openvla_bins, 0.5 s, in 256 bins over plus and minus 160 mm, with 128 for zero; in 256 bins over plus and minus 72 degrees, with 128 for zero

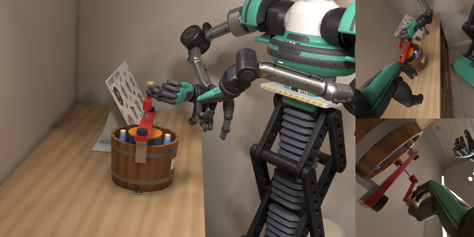R -83 -95 1540, -95 -32 -6, -4 31 -95, 19, tips 15 28 124, 23 63 125, 6 62 125, -10 42 56, -22 42 51. L 98 30 1243, -9 95 30, 53 30 -79, 52, tips 15 -14 124, 24 -81 125, 7 -80 125, -10 -40 66, -21 -39 60. Base. Camera 645, 8 -95 -29

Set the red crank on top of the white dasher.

128 137 130 128 128 128 12 128 128 128 128 128 128 128 128 128 128 128 128 128 128 128 128 128 128 128 128 128 137 128 128 128 128 128 128 128 128 128 128 128 128 128 128 128 128 128 128
